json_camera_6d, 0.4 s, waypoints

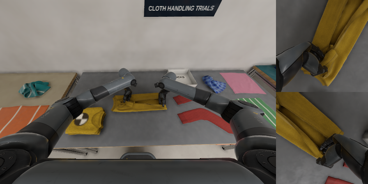R 190 93 723, 4 99 12, -4 -11 99, 31, tips 17 23 124, 26 70 126, 6 69 124, -15 71 121. L -96 66 734, -28 95 16, -28 8 -96, 34, tips 17 -23 124, 26 -73 125, 6 -73 124, -15 -72 121. Base. Head 0 52. Camera 1466, 0 -62 -79
{"right": {"position": [0.190, 0.093, 0.723], "rotation": [-0.998, 0.049, -0.039, -0.045, -0.115, 0.992], "gripper": 0.031, "thumb": [0.017, 0.023, 0.124], "index": [0.026, 0.070, 0.126], "middle": [0.006, 0.069, 0.124], "ring": [-0.015, 0.071, 0.121]}, "left": {"position": [-0.096, 0.066, 0.734], "rotation": [0.917, 0.315, -0.245, -0.283, 0.079, -0.956], "gripper": 0.034, "thumb": [0.017, -0.023, 0.124], "index": [0.026, -0.073, 0.125], "middle": [0.006, -0.073, 0.124], "ring": [-0.015, -0.072, 0.121]}, "base": [0.000, 0.000, 0.000], "head": [-0.002, 0.908]}

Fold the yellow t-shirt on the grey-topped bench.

{"right": {"position": [0.190, 0.090, 0.723], "rotation": [-0.998, 0.049, -0.039, -0.045, -0.119, 0.992], "gripper": 0.041, "thumb": [0.017, 0.019, 0.123], "index": [0.026, 0.076, 0.125], "middle": [0.006, 0.075, 0.124], "ring": [-0.015, 0.075, 0.121]}, "left": {"position": [-0.095, 0.063, 0.734], "rotation": [0.917, 0.316, -0.242, -0.282, 0.086, -0.956], "gripper": 0.040, "thumb": [0.017, -0.019, 0.124], "index": [0.026, -0.075, 0.125], "middle": [0.006, -0.077, 0.125], "ring": [-0.015, -0.076, 0.121]}, "base": [0.000, 0.000, -0.001], "head": [0.000, 0.908]}
